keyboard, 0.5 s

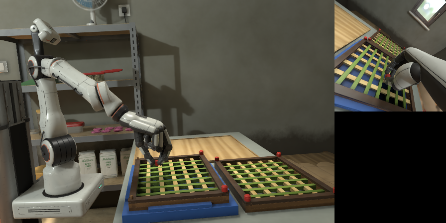R -56 296 902, 15 99 0, 99 -15 -2, 7, tips 21 52 176, 34 81 178, 9 80 177, -14 61 79, -31 60 72. Base. Camera 1171, -1 14 99, 100 6 0

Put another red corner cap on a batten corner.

> a44 f1 s108 i1 e6 l1 x7 thumb 1 -1 0
